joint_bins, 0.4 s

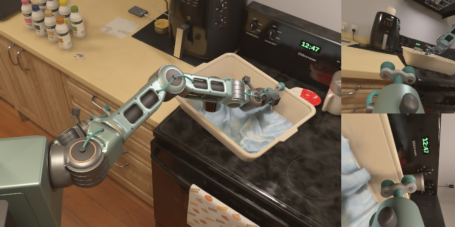R joints 95 37 -57 58 -9 27 -39, 481 -929 104, 51 -79 -35, 18 -30 94, 40. L joints 49 -6 83 81 -35 18 45, 480 -297 77, 55 -83 11, -83 -56 0, 40. Torso joints 742. Camera -547 -385 1127, 68 -9 -73, -12 -99 0

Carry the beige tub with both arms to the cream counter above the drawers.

124 130 132 124 134 130 129 255 127 127 128 125 127 126 128 255 128
